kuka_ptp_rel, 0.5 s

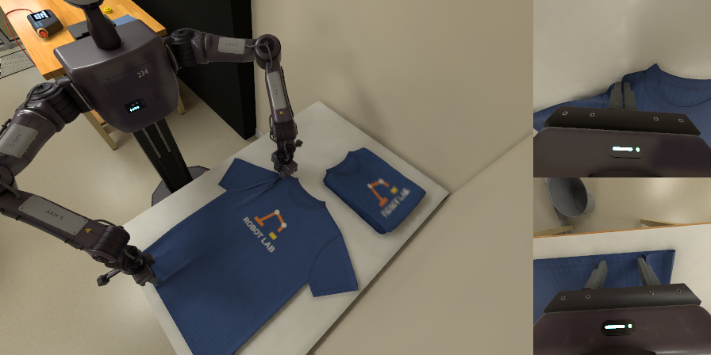R joints 98 45 -127 83 -60 9 39, 525 -317 26, 0 0 -100, -100 0 0, 55. L joints 94 45 -123 81 -60 7 36, 528 316 14, 0 0 -100, 100 -1 0, 3. Torso joints 729. Base. Camera 933 -138 942, -40 36 -84, 66 75 0

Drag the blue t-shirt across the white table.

R: PTP_REL {A1 -2.01, A2 1.20, A3 4.11, A4 -1.06, A5 -2.43, A6 -0.32, A7 14.37}
R: GRIP(55.2)
L: GRIP(1.4)
